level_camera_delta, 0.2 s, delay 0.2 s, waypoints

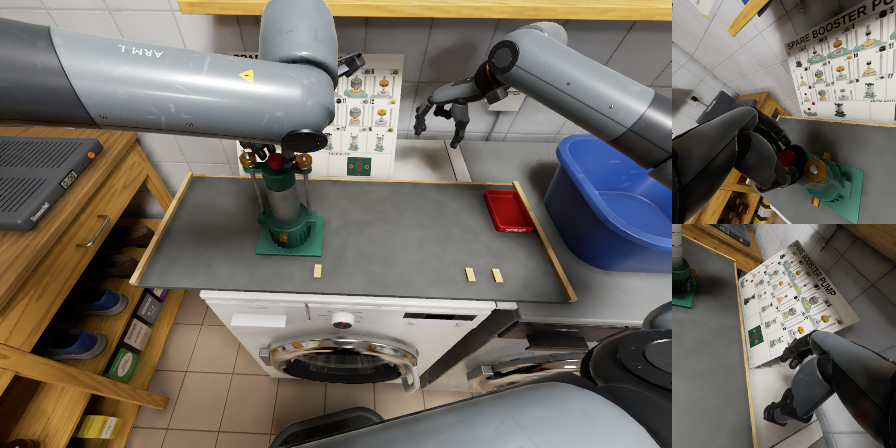R 228 381 559, 1 100 0, -74 1 68, 67, tips 16 5 124, 27 88 125, 6 89 125, -13 41 67. L -101 306 391, 0 100 0, 73 1 -68, 32, tips 17 -23 124, 26 -71 125, 6 -71 125, -13 -40 67. Base. Head -12 52. Camera 546, 0 78 62, 100 0 0

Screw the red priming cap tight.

R501500500500500500501t500500500i500500500m500500500r500500500 L500501501500500500486t500493500i499510500m500508500r500500500 B500500500
